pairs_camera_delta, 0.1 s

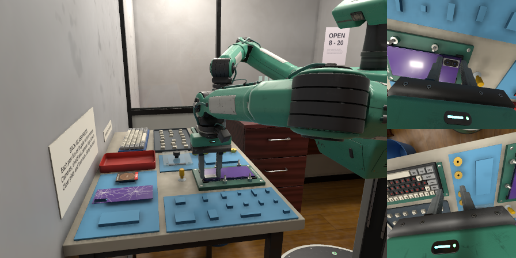R 107 -22 1026, 1 96 27, 15 26 -95, 36. L 50 131 790, 1 96 28, -99 5 -15, 38. Base. Camera 377, -1 -96 -27

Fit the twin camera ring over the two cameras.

R: position x=+0 y=+0 z=+0 rotation rx=+0.1 ry=+0.0 rz=+0.0 | L: position x=+0 y=+0 z=+0 rotation rx=-0.1 ry=+0.0 rz=+0.1 | base forward=+0 left=+0 turn_left=+0.0
